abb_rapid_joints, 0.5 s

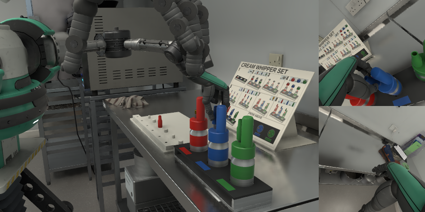R joints 122 96 -75 121 -91 100 -146, 339 -404 397, -1 0 -100, 98 -19 -1, 96, tips 15 -12 123, 21 106 124, 4 106 125, -13 107 122, -28 104 102. L joints 95 39 -92 101 54 -86 87, 550 133 181, 1 1 -100, -92 -38 -1, 10, tips 15 -34 124, 24 -59 125, 5 -60 126, -10 -43 56, -22 -42 51. Torso joints 347. Base. Camera 351 -692 426, 5 97 -25, 100 -6 -3
T_ROB_R: MoveAbsJ [122.4,95.7,-75.1,121.4,-90.8,100.4,-146.1], vmax, fine, tool0;
T_ROB_R: g_MoveTo 96.0;
T_ROB_R: Set_thumb [15.0,-12.0,123.1];
T_ROB_R: Set_index [21.1,105.6,124.2];
T_ROB_R: Set_middle [4.0,106.3,125.3];
T_ROB_R: Set_ring [-12.5,106.7,121.6];
T_ROB_R: Set_little [-28.1,104.4,102.2];
T_ROB_L: MoveAbsJ [94.6,38.9,-92.5,101.1,54.1,-85.9,86.5], vmax, fine, tool0;
T_ROB_L: g_MoveTo 9.9;
T_ROB_L: Set_thumb [15.1,-34.5,124.2];
T_ROB_L: Set_index [23.8,-58.6,125.4];
T_ROB_L: Set_middle [4.9,-60.2,125.6];
T_ROB_L: Set_ring [-10.4,-42.9,56.1];
T_ROB_L: Set_little [-22.0,-41.9,51.1];
Set_torso [347.5];
Set_base [0.0,0.0,0.0];

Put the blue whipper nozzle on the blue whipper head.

T_ROB_R: MoveAbsJ [122.4,95.5,-75.1,121.3,-90.8,100.5,-146.0], vmax, fine, tool0;
T_ROB_L: MoveAbsJ [94.4,38.8,-94.4,101.0,53.5,-84.3,87.6], vmax, fine, tool0;
T_ROB_L: g_MoveTo 0.0;
T_ROB_L: Set_thumb [18.2,-60.5,113.4];
T_ROB_L: Set_index [21.0,-45.2,120.3];
T_ROB_L: Set_middle [5.0,-45.4,118.7];
T_ROB_L: Set_ring [-10.8,-43.4,56.1];
T_ROB_L: Set_little [-21.4,-41.2,51.7];
